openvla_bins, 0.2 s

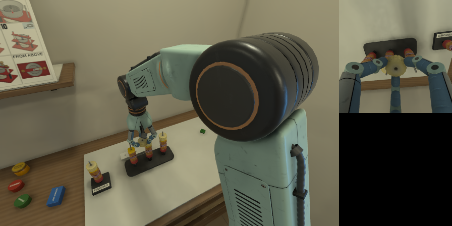R -112 112 600, 0 79 62, -98 -12 14, 35, tips 0 -25 147, 23 13 146, -21 13 147. Base. Camera 695, 0 -79 -61

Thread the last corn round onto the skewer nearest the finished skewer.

99 110 122 128 118 120 35 128 128 128 128 128 128 128 128 128 128 128 128
